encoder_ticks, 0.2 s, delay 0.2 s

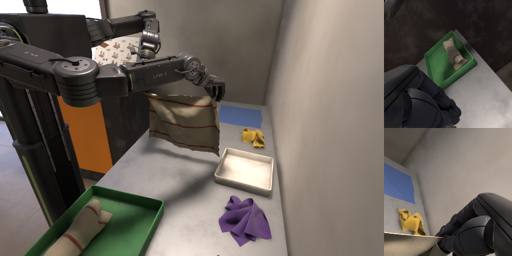R joints 78 10 -78 64 78 -39 -4, 646 110 1104, 18 25 -95, 54 78 30, 0, tips 12 39 104, 19 43 106, 2 40 106, -11 39 102, -23 40 92. L joints 113 66 -118 137 105 -44 -23, 341 128 1102, 0 0 -100, -9 100 0, 0, tips 11 -38 104, 18 -40 105, 3 -41 107, -10 -39 102, -24 -40 92. Torso joints 831. Base. Camera 755 -643 1383, -22 85 -48, 97 26 3
2936,2158,1161,2780,2932,1606,2007,0,12,39,104,19,43,106,2,40,106,-11,39,102,-23,40,92,3330,2802,710,3612,3241,1549,1788,0,11,-38,104,18,-40,105,3,-41,107,-10,-39,102,-24,-40,92,831,0,0,2048

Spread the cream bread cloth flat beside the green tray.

2936,2158,1161,2781,2932,1606,2008,0,17,68,88,15,23,96,4,29,101,-11,38,102,-23,41,92,3330,2802,710,3612,3241,1549,1789,0,17,-65,89,15,-25,97,5,-30,100,-10,-38,102,-23,-40,92,831,0,0,2048
